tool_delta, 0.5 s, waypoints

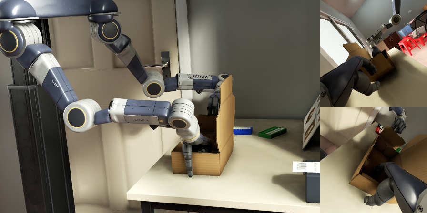R 74 483 1283, 3 100 3, 38 -4 93, 73, tips 15 3 124, 24 91 125, 6 91 125, -10 40 67, -21 39 60. L 174 412 1589, -17 81 -57, 23 59 77, 25, tips 16 -26 124, 23 -66 125, 6 -66 125, -10 -40 65, -21 -39 59. Base. Camera 498, -2 21 98, 100 7 0

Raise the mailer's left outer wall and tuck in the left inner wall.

R503496514503502501506t501500500i500499500m498512502r500499501l500499501 L498514512505500500507t499503501i501496501m500496500r500500501l500500500 B500500500
